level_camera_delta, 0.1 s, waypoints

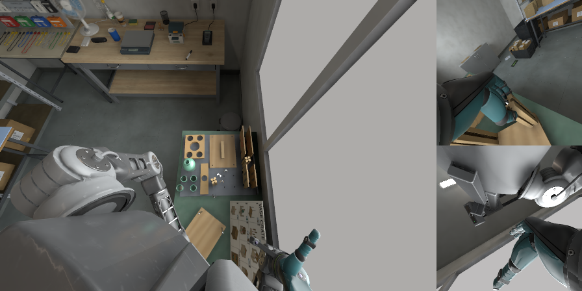R 181 307 -102, 33 -72 62, -31 -70 -65, 96, tips 15 -12 123, 21 106 124, 4 106 125, -13 107 122. L -241 905 -247, -2 100 -3, 56 3 83, 26, tips 16 -27 124, 24 -68 125, 6 -68 125, -10 -43 55. Base. Head 45 69. Camera 1083, 0 93 36, 100 0 0

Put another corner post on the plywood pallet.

R500500500499500501500t500500500i500500500m500500500r500500500 L500501500500500500486t500501500i500499500m500499500r500501501 B500501500 E495499
